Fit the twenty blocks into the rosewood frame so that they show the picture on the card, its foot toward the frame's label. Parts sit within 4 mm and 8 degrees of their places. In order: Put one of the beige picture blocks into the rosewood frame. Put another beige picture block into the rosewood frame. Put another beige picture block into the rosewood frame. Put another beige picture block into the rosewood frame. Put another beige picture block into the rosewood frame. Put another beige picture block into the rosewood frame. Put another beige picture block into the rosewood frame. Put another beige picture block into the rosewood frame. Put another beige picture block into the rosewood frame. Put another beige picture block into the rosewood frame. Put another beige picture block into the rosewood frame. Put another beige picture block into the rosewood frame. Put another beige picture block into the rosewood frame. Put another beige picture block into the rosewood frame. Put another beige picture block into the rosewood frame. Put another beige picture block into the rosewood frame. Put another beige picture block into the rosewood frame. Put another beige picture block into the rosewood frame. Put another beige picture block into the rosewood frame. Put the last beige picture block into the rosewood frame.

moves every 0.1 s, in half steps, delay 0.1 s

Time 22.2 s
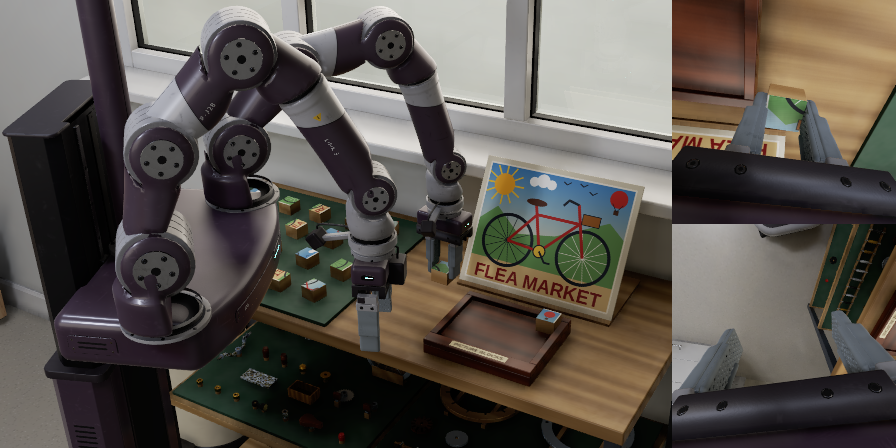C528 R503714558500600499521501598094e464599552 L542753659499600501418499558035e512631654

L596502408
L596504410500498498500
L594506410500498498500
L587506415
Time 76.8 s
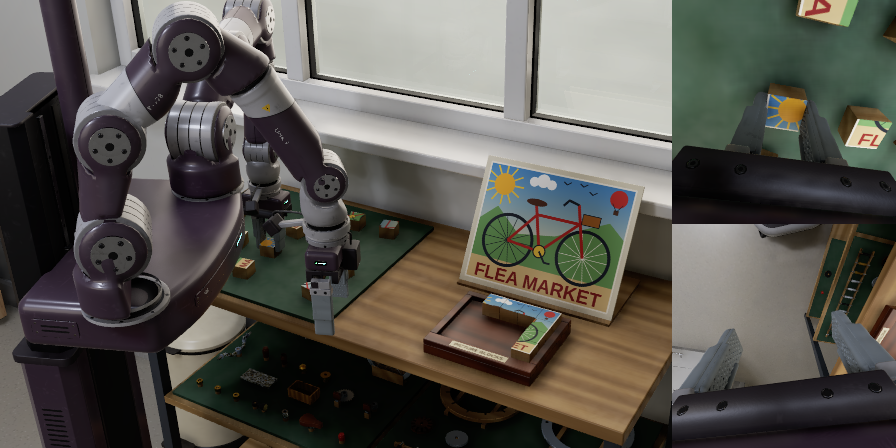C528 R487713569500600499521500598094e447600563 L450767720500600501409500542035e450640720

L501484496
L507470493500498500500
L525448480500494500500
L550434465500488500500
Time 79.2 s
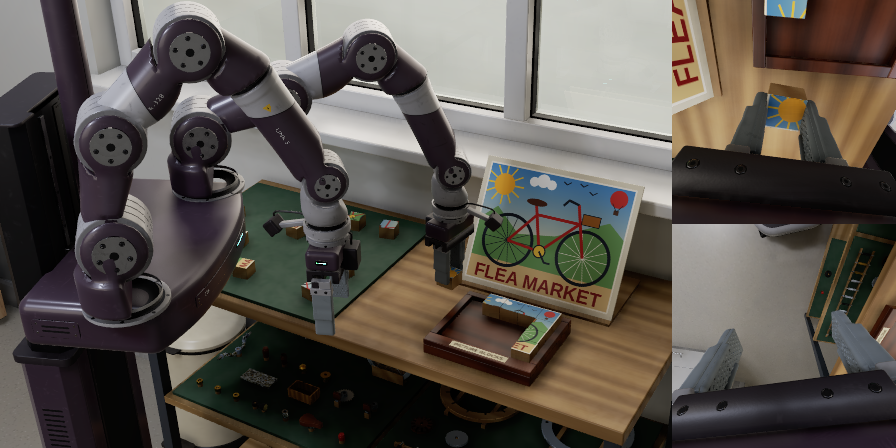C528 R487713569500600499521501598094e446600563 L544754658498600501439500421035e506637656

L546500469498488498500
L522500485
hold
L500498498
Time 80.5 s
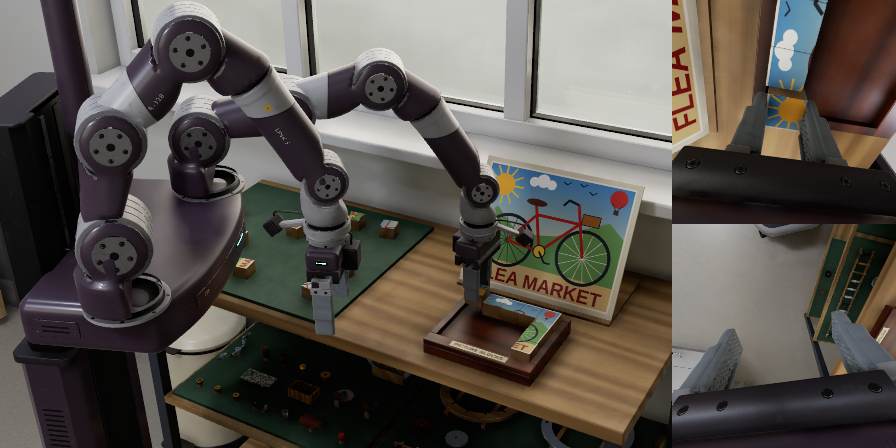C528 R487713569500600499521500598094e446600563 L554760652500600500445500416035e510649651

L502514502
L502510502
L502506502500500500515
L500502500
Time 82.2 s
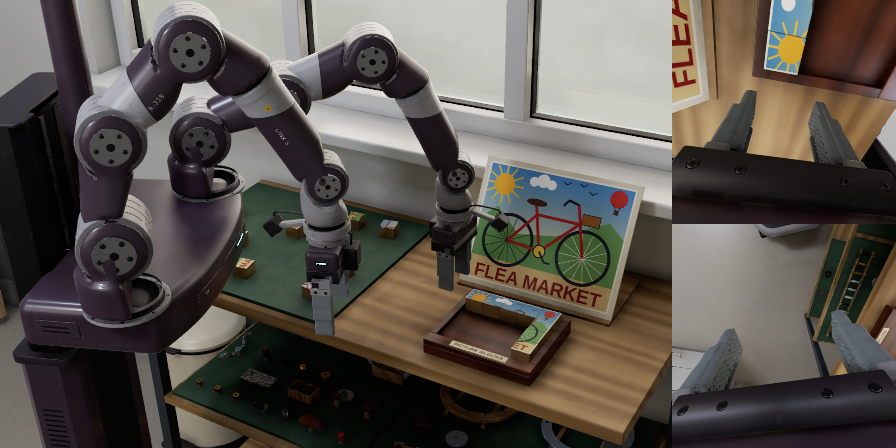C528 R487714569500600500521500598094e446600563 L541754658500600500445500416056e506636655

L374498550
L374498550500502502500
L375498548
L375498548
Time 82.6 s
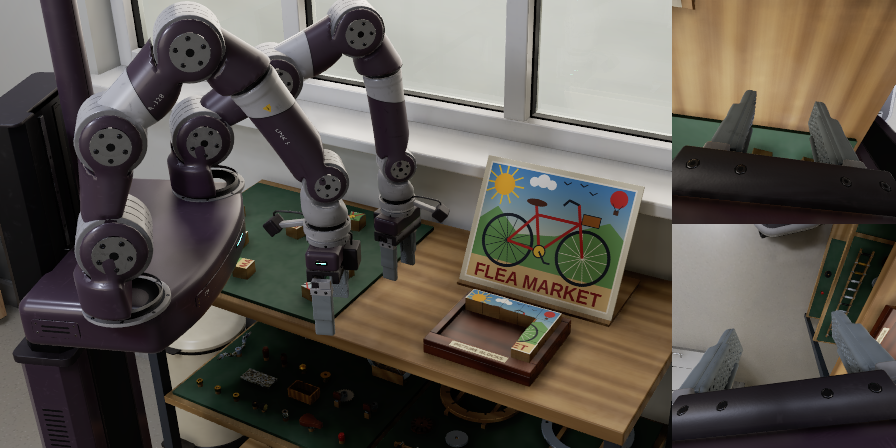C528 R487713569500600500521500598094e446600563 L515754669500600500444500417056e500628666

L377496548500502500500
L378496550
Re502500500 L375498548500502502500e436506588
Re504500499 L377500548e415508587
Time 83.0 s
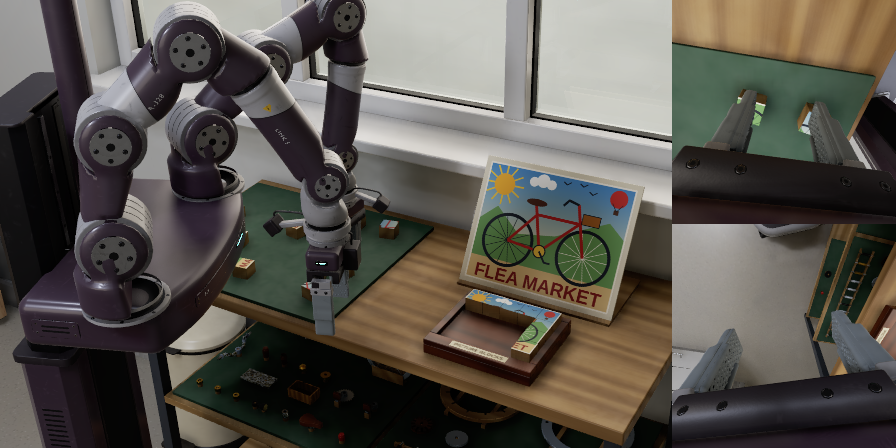C528 R487714569500600500521500598094e446600563 L488754680501600500443500418056e491627683

Re504500499 L377500548e399508589
Re504498499 L377498548502502502500e381506587
Re504498501 L375500548e364506578
L375504548
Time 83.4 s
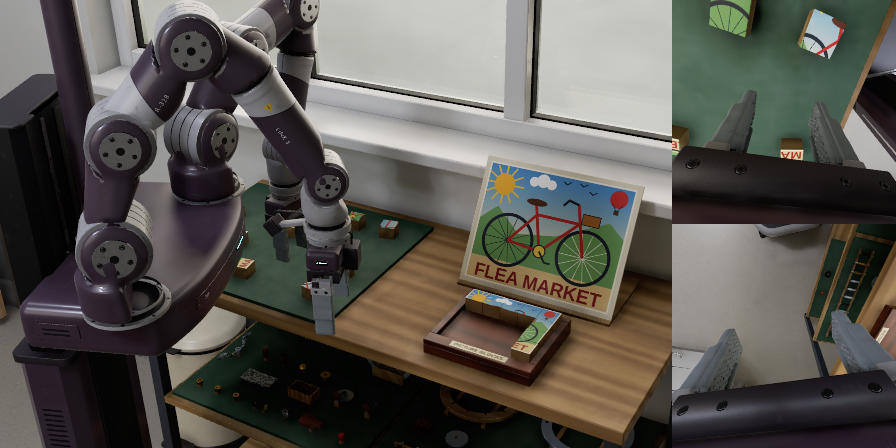C528 R487713569500600500521500598094e447599563 L461754692501600499442500418056e468628703

L377508548
L379512547501502504500
L391512544
L408508537
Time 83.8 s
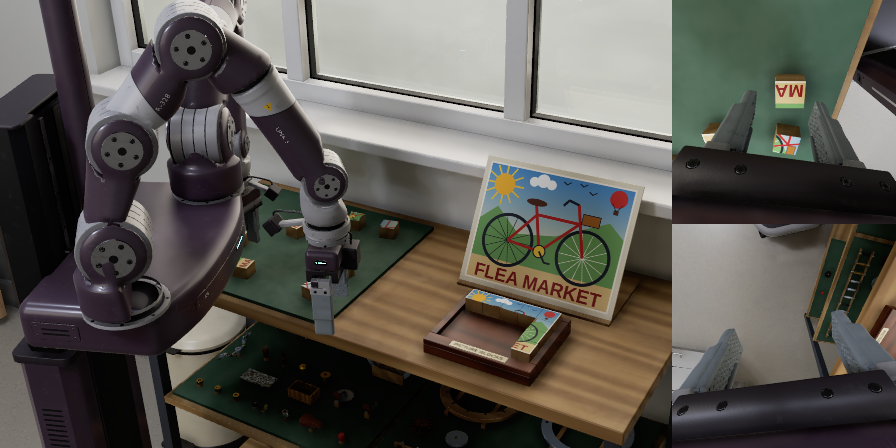C528 R487713570500600500521500598094e447599563 L434756703501600500441500419056e434630714

L435506525
L462504514500500502500
L485500506
L496498503
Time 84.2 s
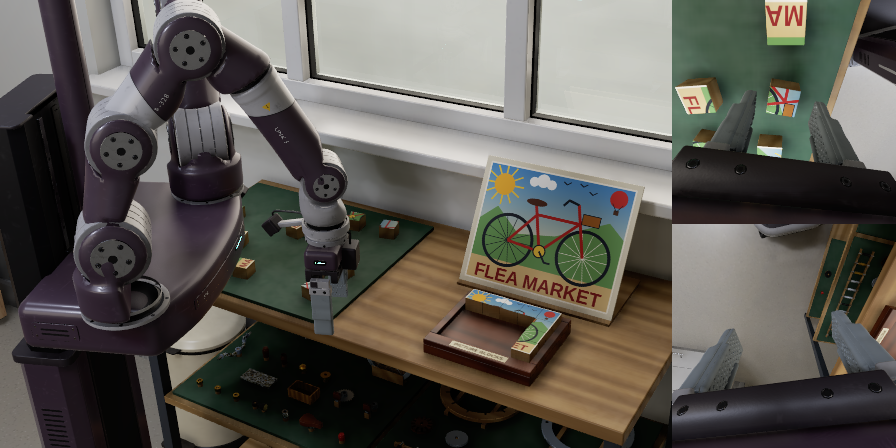C528 R487713569500600500521500598094e447599563 L419758708501600500441500419056e418630714

hold
hold
hold
hold
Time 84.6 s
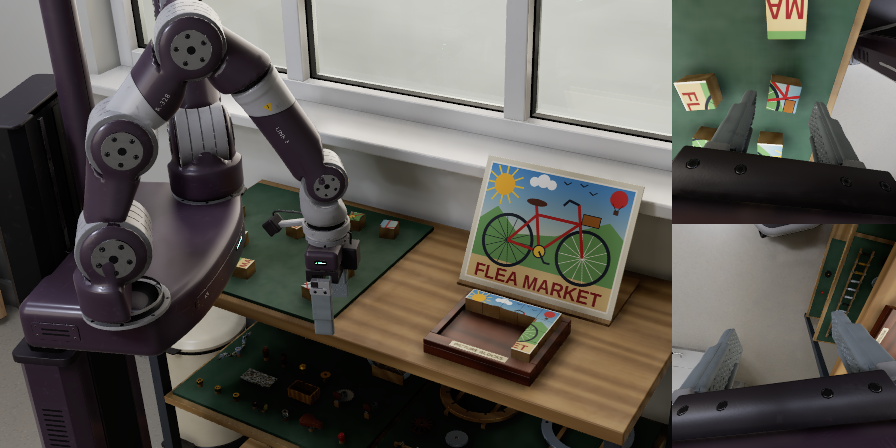C528 R487713570500600499521501598094e447599563 L419758709500600500441500419056e418630714

hold
L502500500
hold
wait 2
L500516498
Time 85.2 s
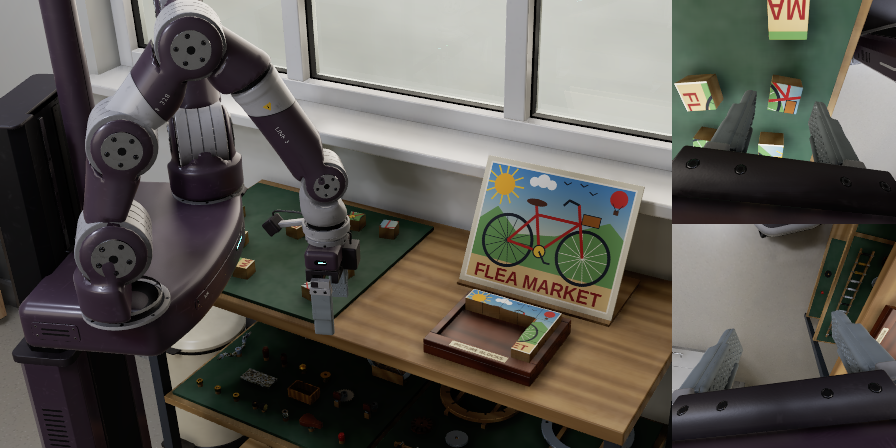C528 R487713570500600499521501598094e447599563 L419758709500600500441500419056e418631714

L498534498
L498540500
L498536500502500500494
L500522498
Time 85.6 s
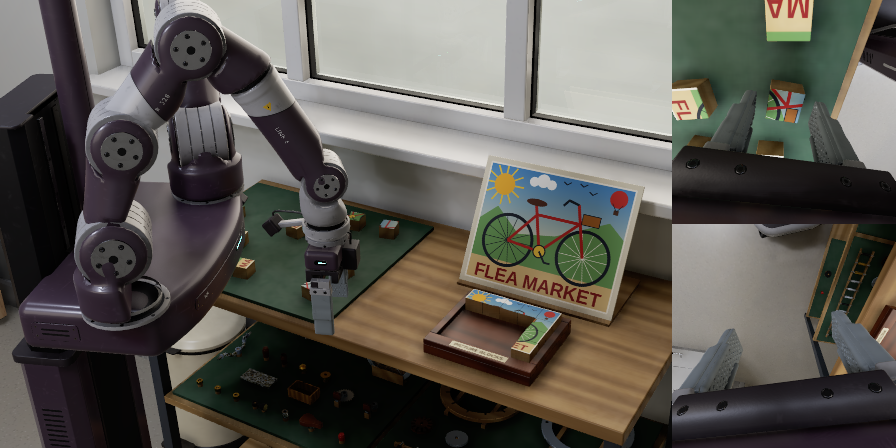C528 R487713570500600499521501598094e447599563 L419764709500600500441500419056e417637717

L499506496500500500479
L500498498
hold
hold
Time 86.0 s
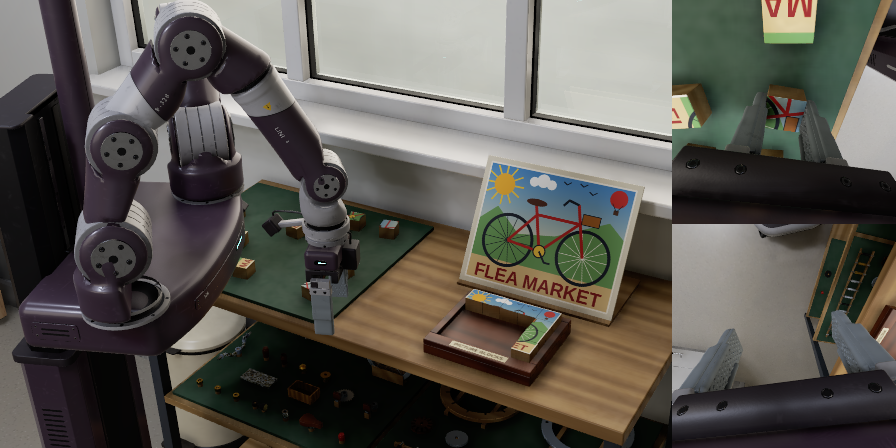C528 R487713569500600499521500598094e447599563 L419767709500600500441500419035e417640718

L500496498502500500492
L502486498
L509470493500504500500
L533446479500510500500
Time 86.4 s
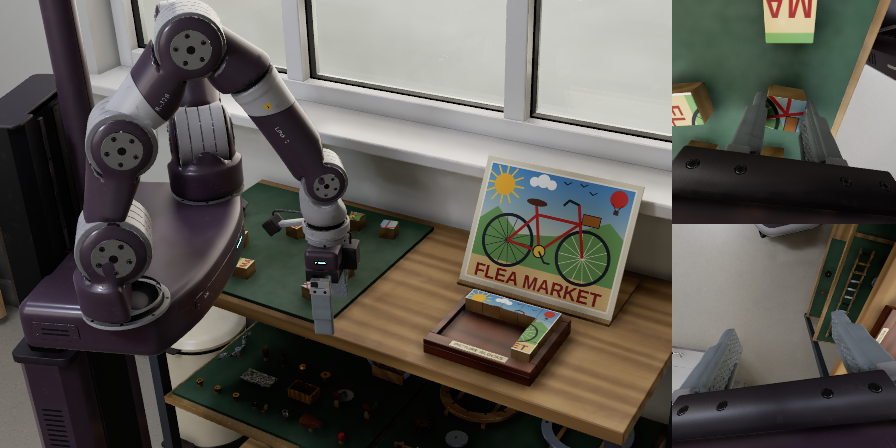C528 R487713570500600499521501598094e447599563 L419765709500600501441501419035e417639718

L560430465500518500500
L586440450498532500500
L606462439498546498500
Re502500500 L614482435500558498500e642488458
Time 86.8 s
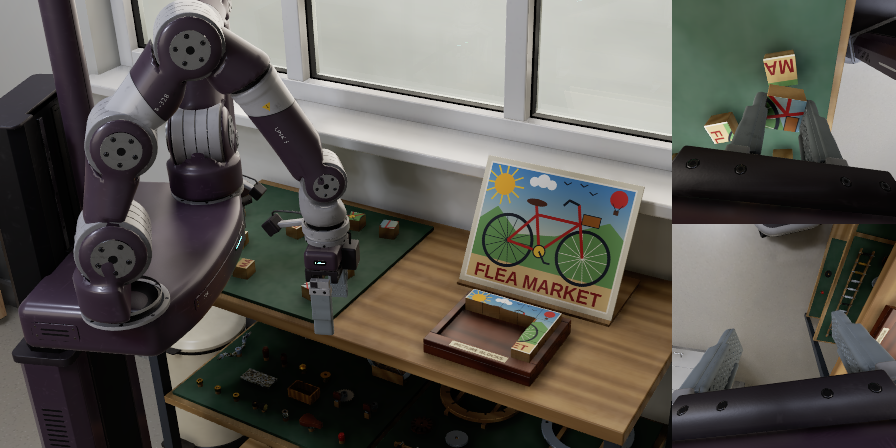C528 R487713569500600499521501598094e447599563 L434753701499600501427499432035e432627712

L614494435500568498500
L614498433497576496500
L614498433497580496500
L612500436497582496500
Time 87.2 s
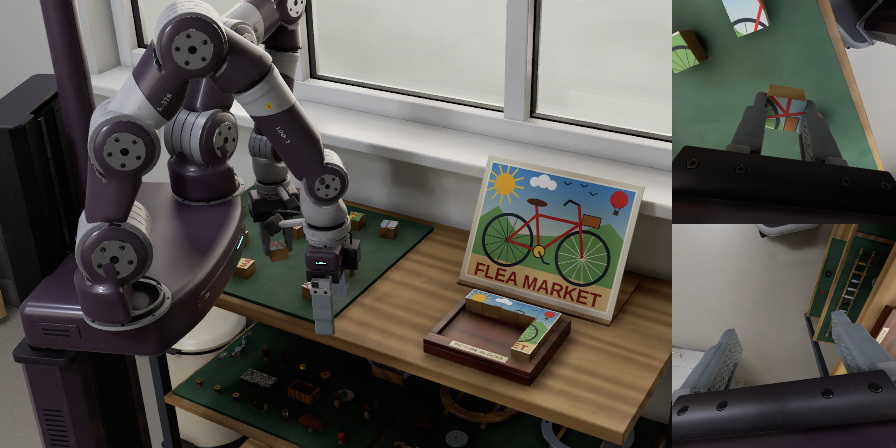C528 R487713570500600499521501598094e447599563 L460751687499600501402499478035e465625699

L614500435498582498500
L614500437498582498500
L614498437496580499500
L614498437496580499500
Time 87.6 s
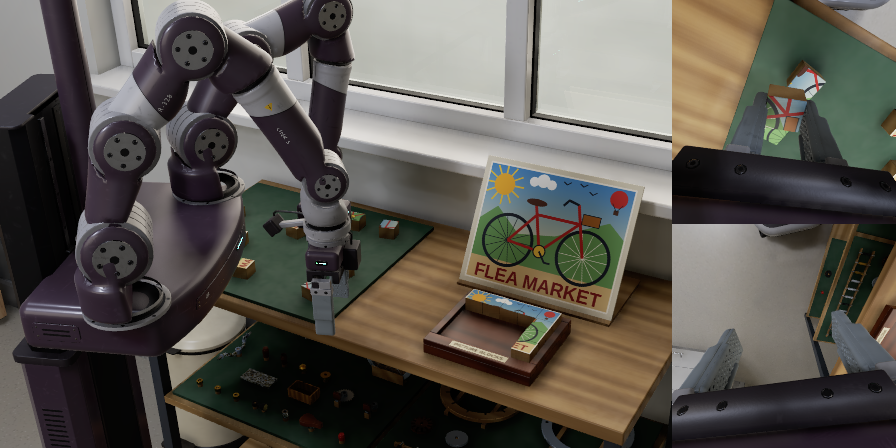C528 R487714569500600499521501598094e447599563 L486751672499600501408499539035e487624675

L614500437498580498500
L615500439500580498500
L615500439500582498500
L614500435498582498500
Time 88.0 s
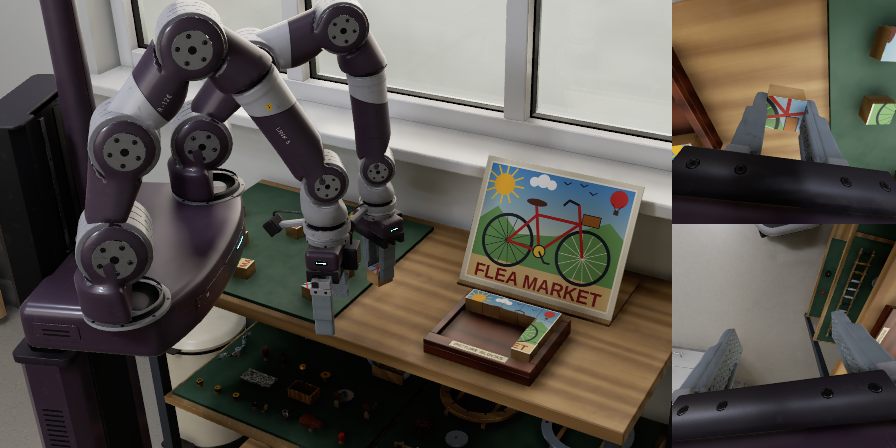C528 R487713569500600499521501598094e447599563 L511751659499600501447499585035e495625658

L618500435498582498500
L618502435502580498500
L618502437505578495500
L621504439515572492500
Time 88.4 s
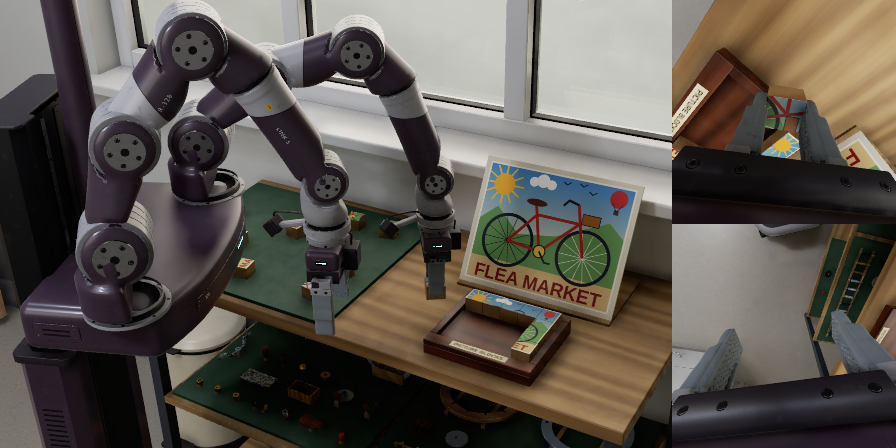C528 R487713569500600499521501598094e447599563 L537752644500600502505498600035e501632647

L619506441525562488500
L614504446528550486500
L602502453528538486500
L572502466521524489500
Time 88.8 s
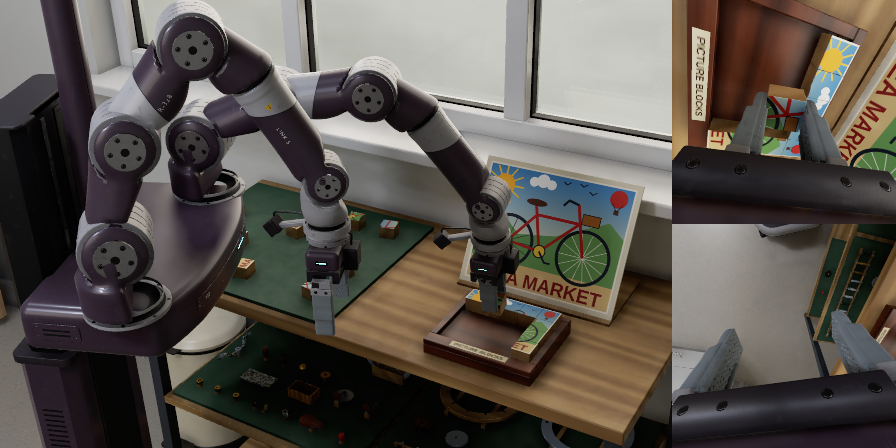C528 R487713569500600499521500598094e447599563 L562753632510598518546480587035e507646634

L542500480511512492500
L519498493505506495500
hold
hold
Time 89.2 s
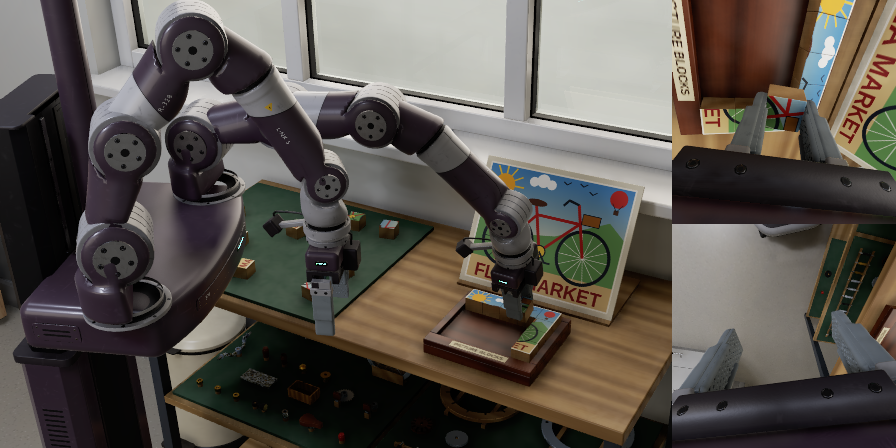C528 R487713569500600500521500598094e447599563 L570753628516596524552471580035e508655629

hold
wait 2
L496498501
hold
hold
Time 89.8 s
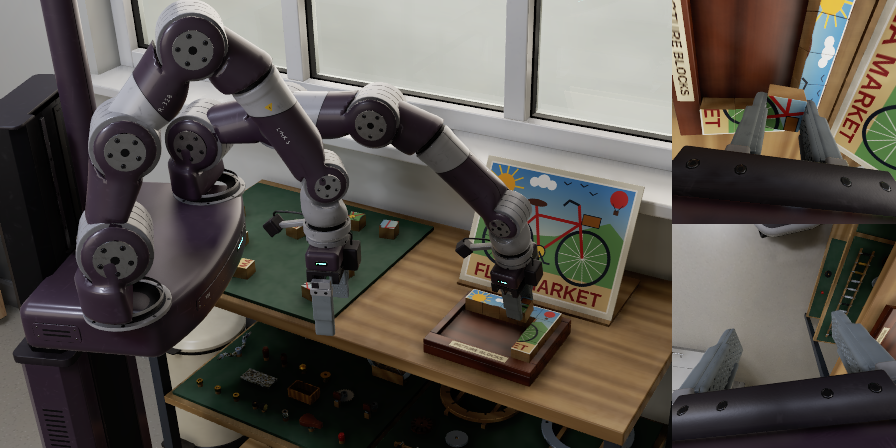C528 R487714569500600500521500598094e447599563 L570753628516596524552471580035e508655629

hold
L496502501502500500500
L494506499504500497500
L496510499
L498514498
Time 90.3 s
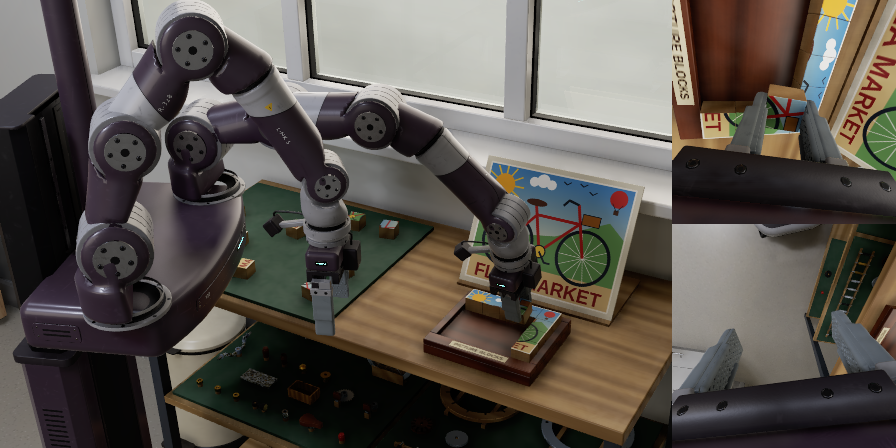C528 R487713569500600500521500598094e447599563 L570754628517595526552469580035e508656628

L500520500
L502526500
L502526500
L500522500
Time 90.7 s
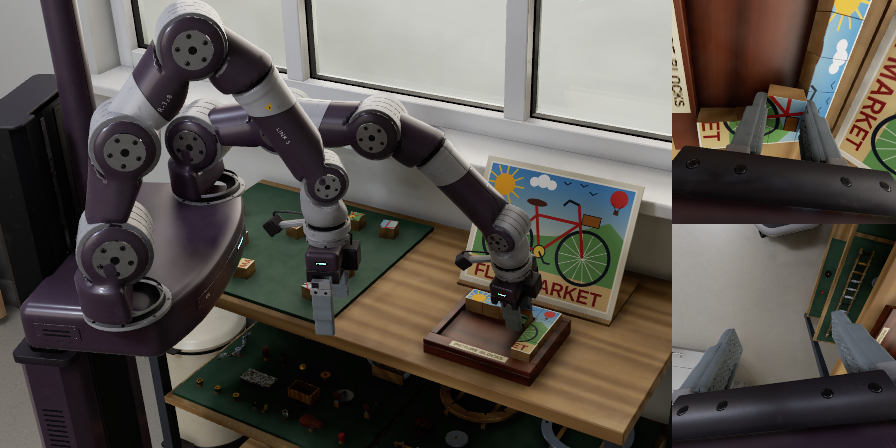C528 R487713569500600500521500598094e447599563 L570760628517595526552469580035e508660628

L500514498
L500508498500500500513
hold
hold
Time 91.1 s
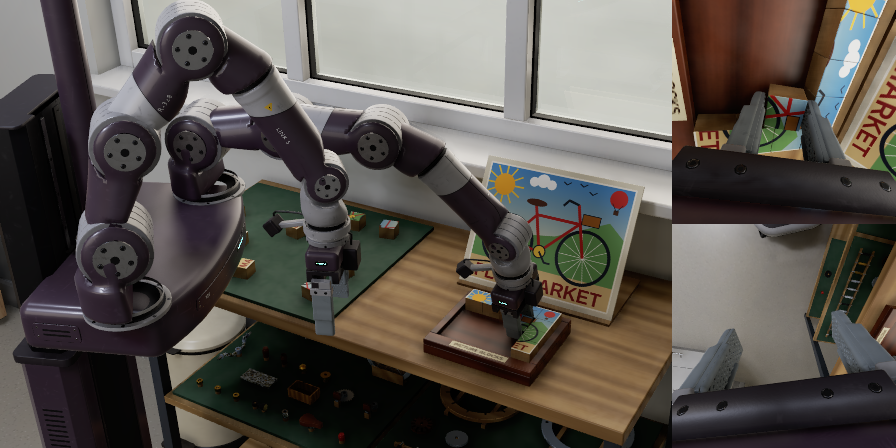C528 R487713569500600500521500598094e447599563 L571763627517595526552469580048e509665628

hold
L498498502
L501496508
L506494515
L506496515
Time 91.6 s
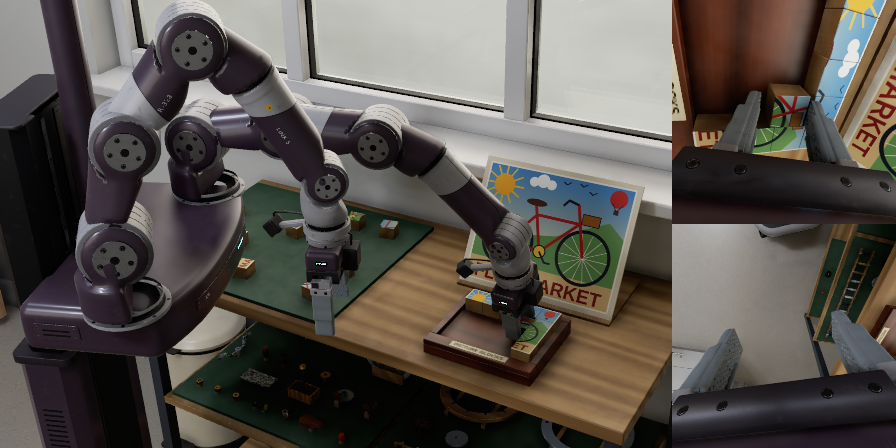C528 R487714569500600500521500598094e447599563 L571762628517595526552469580048e509664628

L506498511
hold
hold
hold
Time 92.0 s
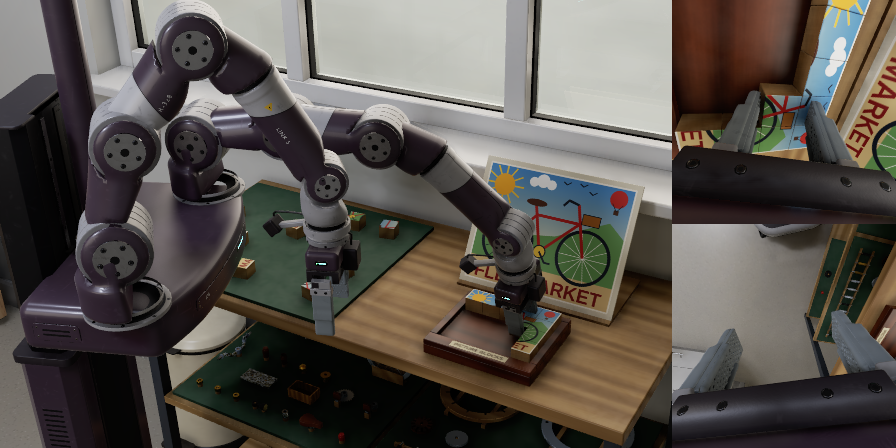C528 R487714569500600500521500598094e447599563 L573762631517595526552469580048e509665629

L495484497
L491472495
L482462501494500503500
L465458511489500506508
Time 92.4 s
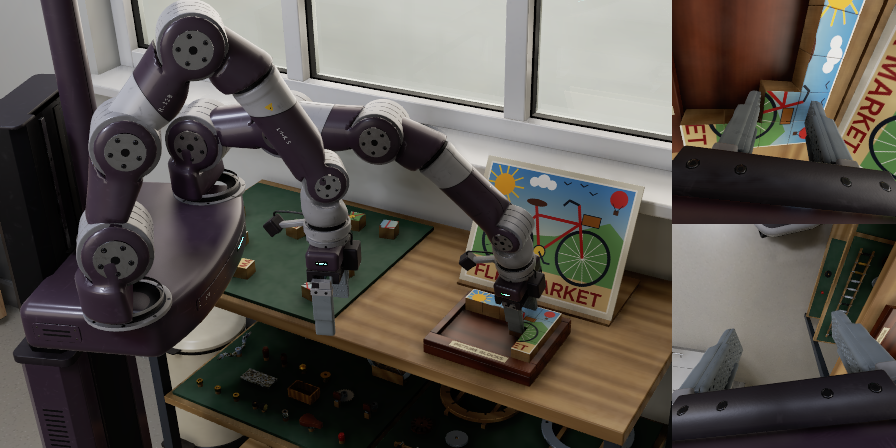C528 R487714569500600500521500598094e447599563 L572759630517595526552469580048e509662629

L439472527481498511500
L417490542474496516500
L401498560472494518500
L393498574476492517500
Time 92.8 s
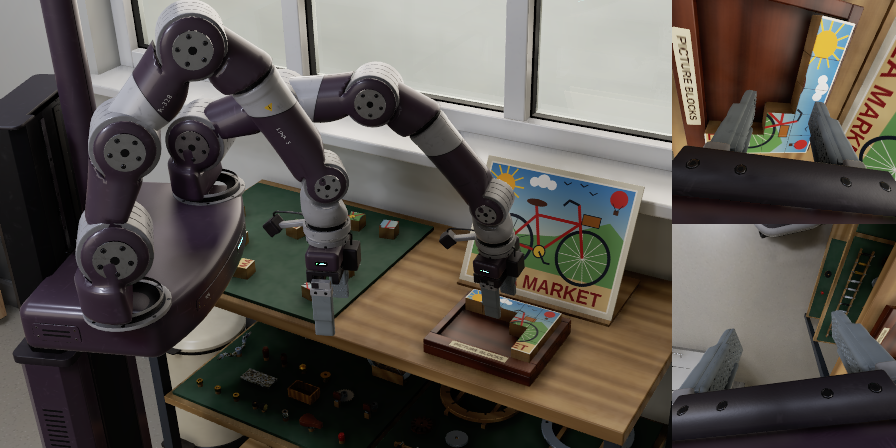C528 R487714569500600500521500598094e447599563 L560754635510599513553484583056e507647636

L399498585484492512500
L408498596491492507500
Re500500500 L420498606497492505500e487470579
L431498615498492502500
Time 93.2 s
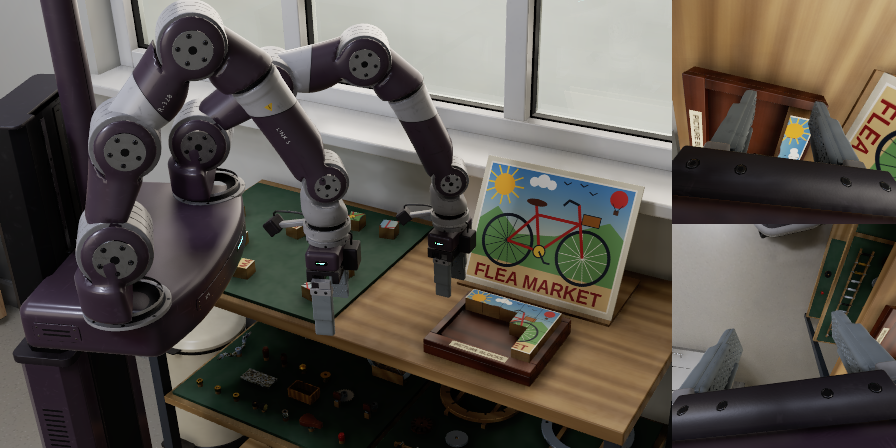C528 R487713569500600500521500598094e447599563 L539754654501600500549499587056e503636652

L448498620500492502500
L461500627502492502500
L478500628502492502500
L492502630502492502500
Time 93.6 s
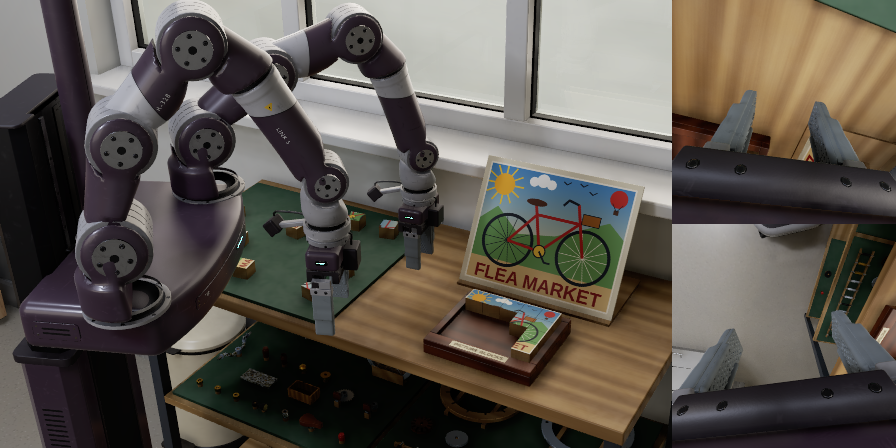C528 R487714569500600500521500598094e447599563 L528754680501600499544500590056e499633671

L507504632502492500500
L516506629502492500500
L520506614
L522504596502496500500
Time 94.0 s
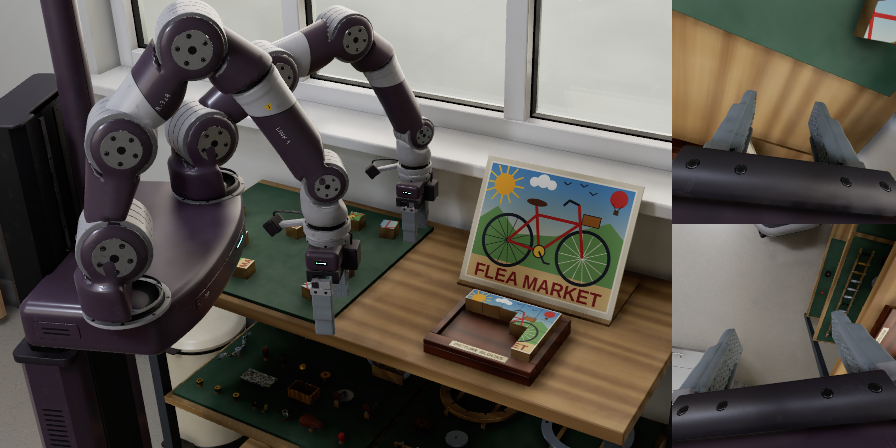C528 R487713570500600500521500598094e447599563 L529755709500600499538501592056e495640688

L517502564
L509500535
hold
L498498502
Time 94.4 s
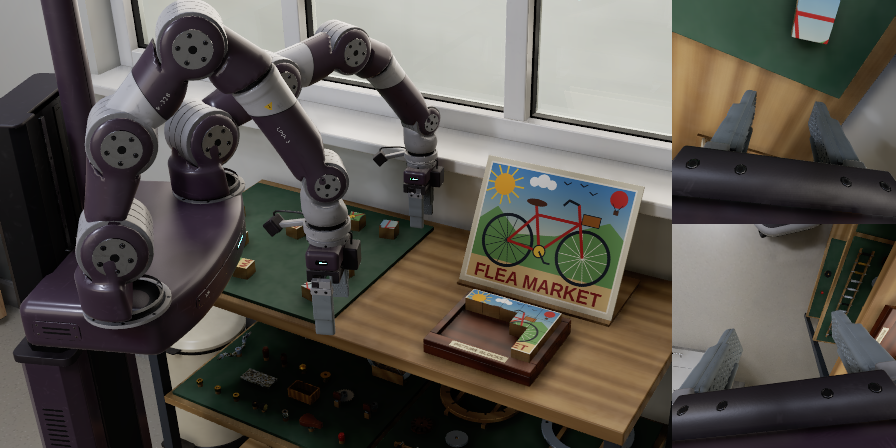C528 R487713570500600499521500598094e447599563 L533756723500600499536501593056e494648695

L498498500
hold
B499500500
B491503500
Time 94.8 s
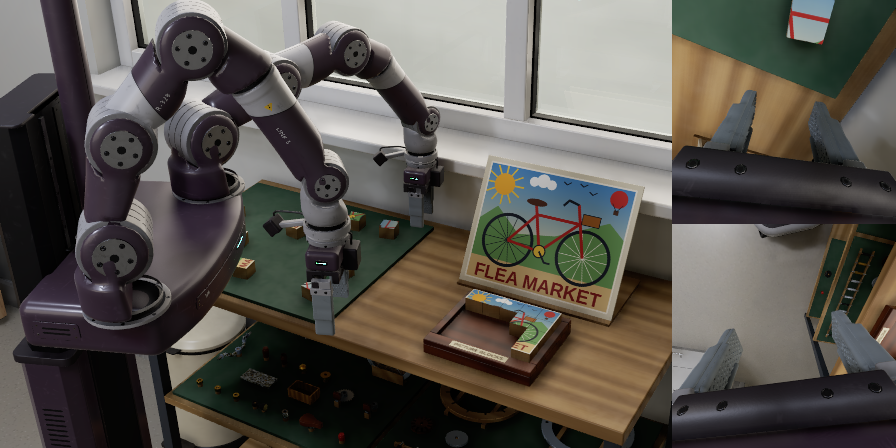C528 R487713569500600499521501598094e447599563 L533756724500600500536500593056e494649695

B476508500
B464512500
B459514500
B462513500
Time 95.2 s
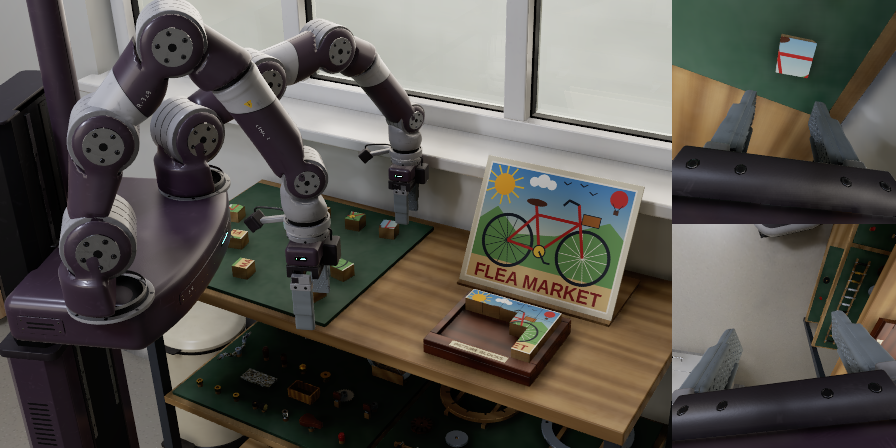C528 R477713575500600500521500598094e438599568 L523756730500600500536500593056e485648700

B474508500
hold
hold
hold
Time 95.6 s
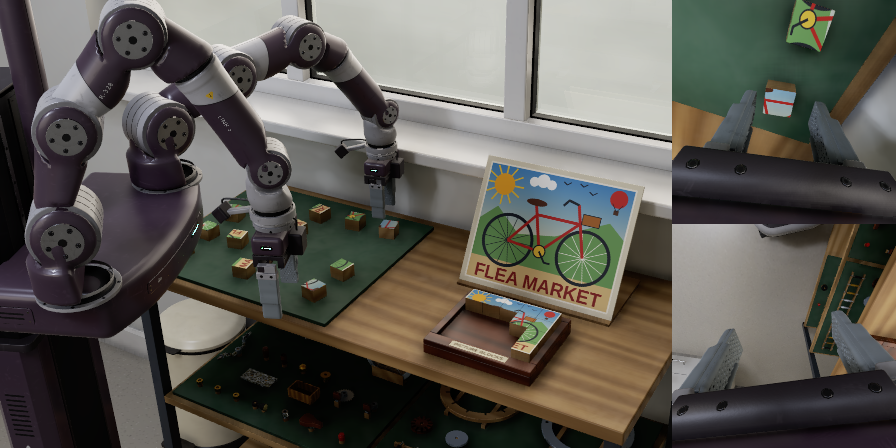C528 R467713581500600499521501598094e429599574 L514756735501600499536500593056e475649706

hold
hold
hold
hold
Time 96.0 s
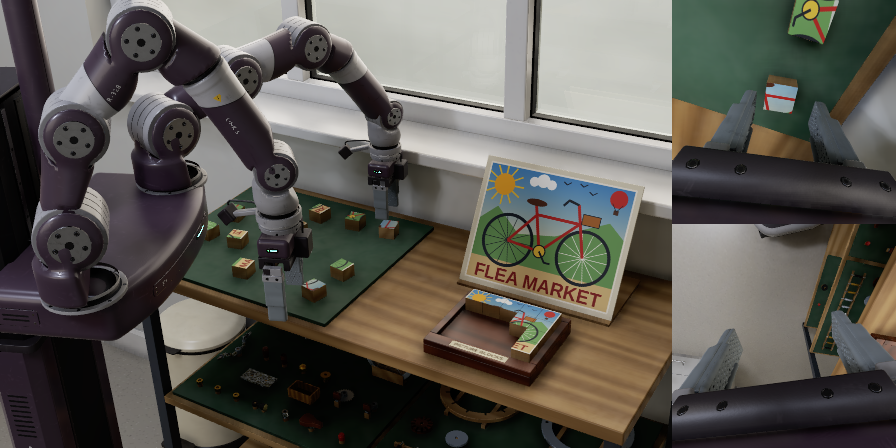C528 R468713580500600499521501598094e429599574 L514756735500600499536500593056e475649706

hold
hold
hold
L497516496
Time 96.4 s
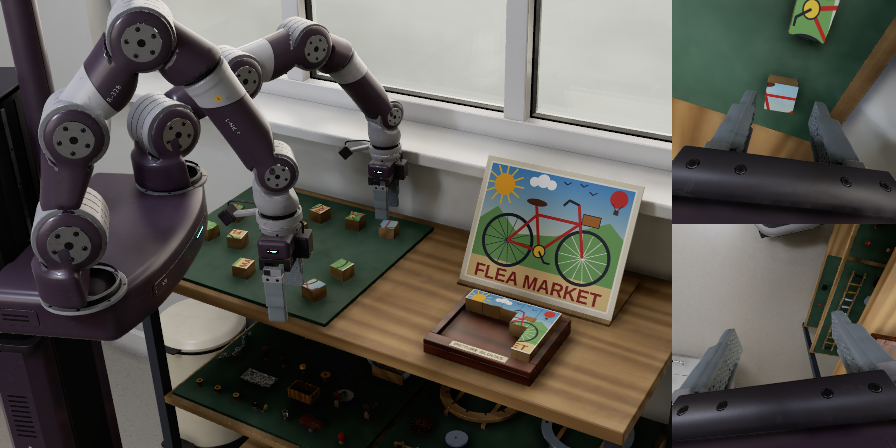C528 R469714580500600500521500598094e429599574 L515756735500600500536500593056e475649706

L499534492
L501544492
L501540496502500500494
L497524496
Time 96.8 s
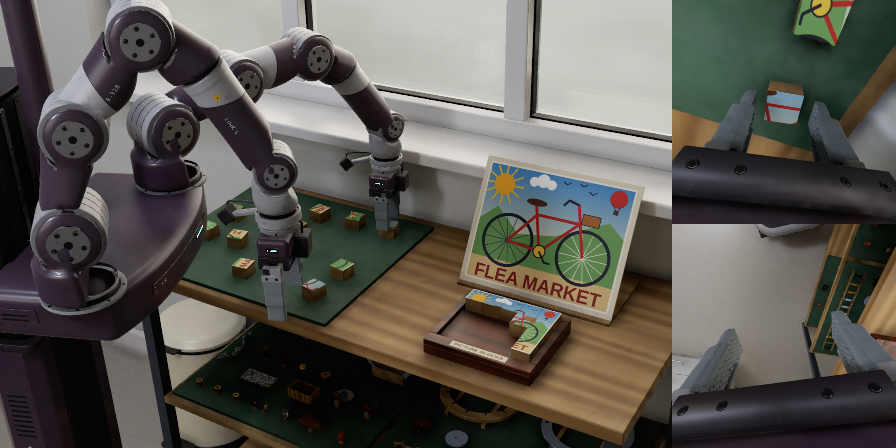C528 R469713580500600499521501598094e429599574 L515764734500600500536501593055e477654706

L496508499500500500479
hold
L498498498
hold
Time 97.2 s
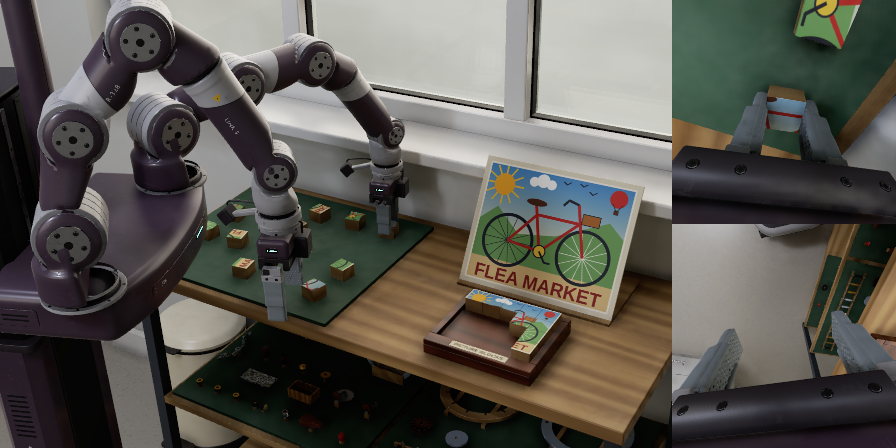C528 R468713580500600499521501598094e429599574 L515767734500600500536500593035e477657706

L500496498500500500492
L499484496
L501468490500502500500
L503444467500510500500
L508428440500518500500
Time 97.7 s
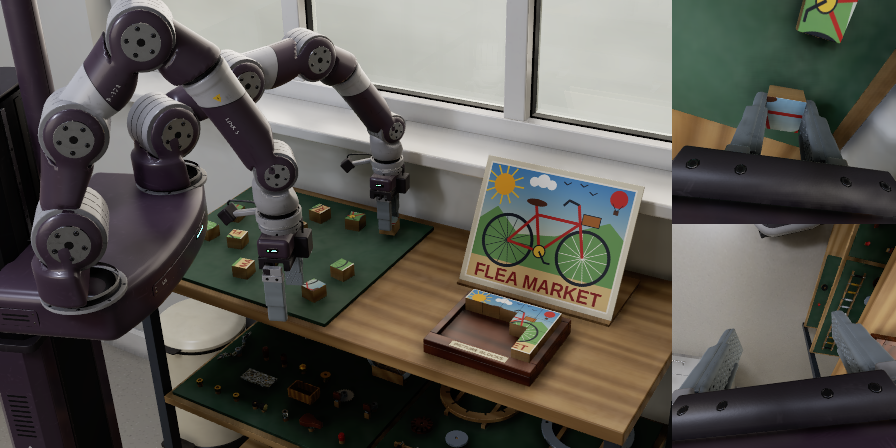C528 R469713580500600499521501598094e429599574 L515762732500600500538500593035e477654706

L516440411500530500500
L523462388498544500500
L529482379498556500500
L537492376498566500500
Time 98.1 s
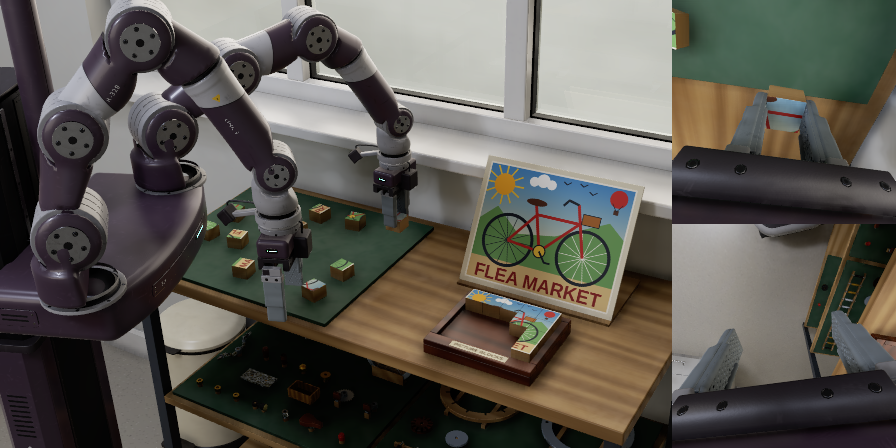C528 R468713580500600499521501598094e429599574 L520751711500600501561499579035e479640694

L541496375498572500500
L545498375498576500500
L551498376498578500500
L556500379498578498500
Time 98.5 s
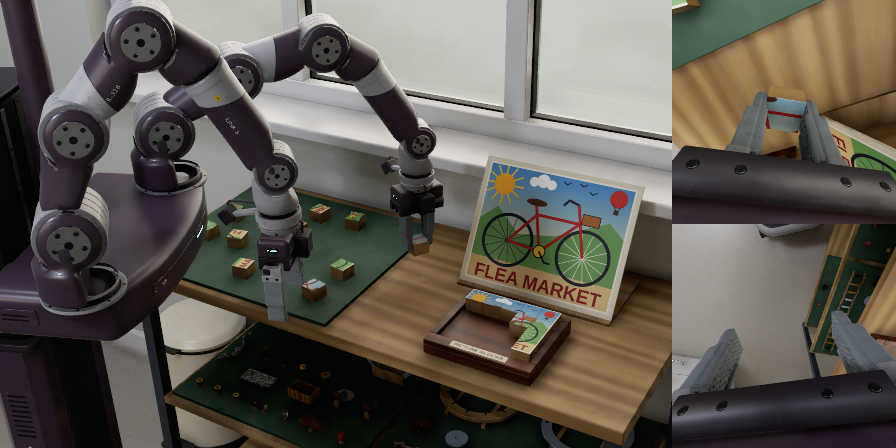C528 R469713580500600499521501598094e429599574 L530751684499600500593501535035e485639677

L562500380497578494500
L566502384495576491500
L573504385492570483500
L579504388488560473500
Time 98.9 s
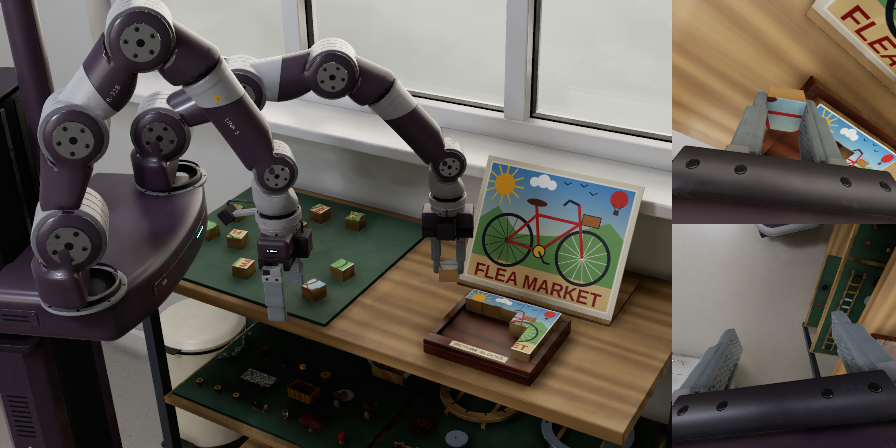C528 R469713580500600499521501598094e429599574 L544752659503600498598497479035e490646662

L575504399488548469500
L567502416488536469500
L546500443491522477500
L528498468494512485500
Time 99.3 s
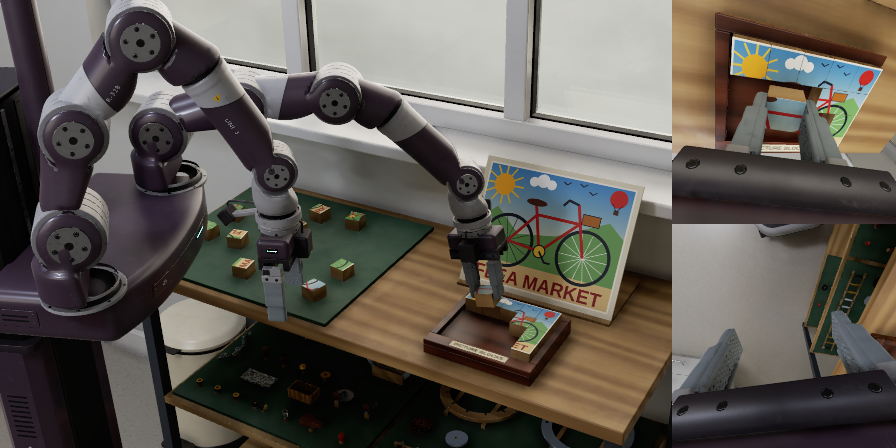C528 R469713580500600499521500598094e429599574 L559753638520597487583476450035e492654653

L512498484
hold
hold
hold
L502500498500500498500
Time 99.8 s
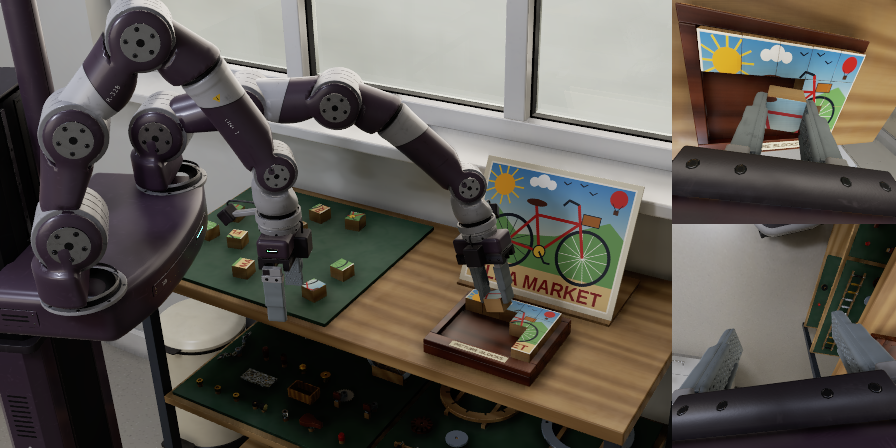C528 R469713580500600500521500598094e429599574 L561753636524596484580471447035e492656651

L504502497
L504508499
L502514500
L500522502
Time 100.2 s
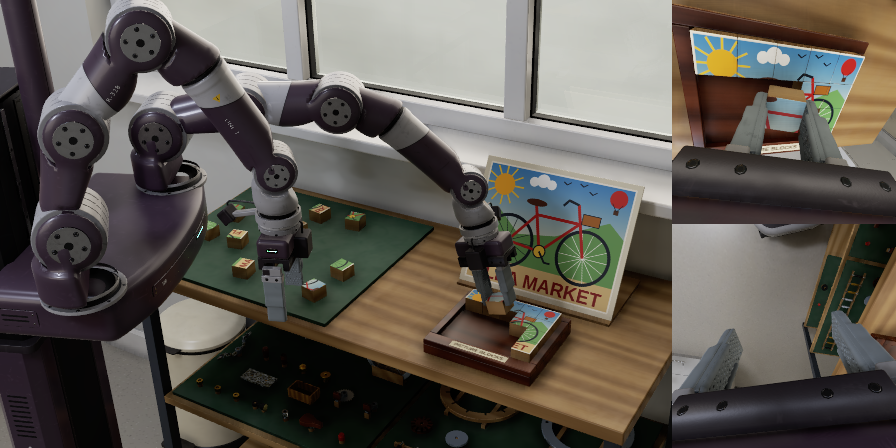C528 R469713580500600500521500598094e429599574 L562755635524596484580471447035e492658651

L500526502
L500524502
L500522502
L498514502
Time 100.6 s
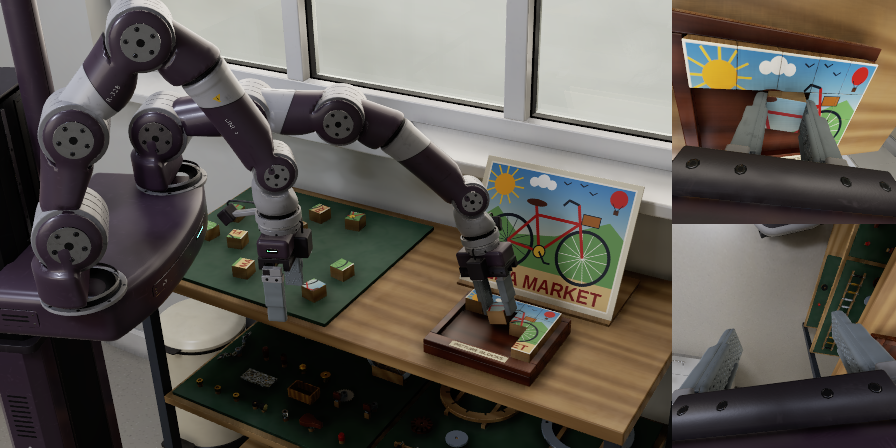C528 R469713580500600500521500598094e429599574 L563760636525596484580471447035e493663652

L498506500500500498513
hold
L498500500
hold
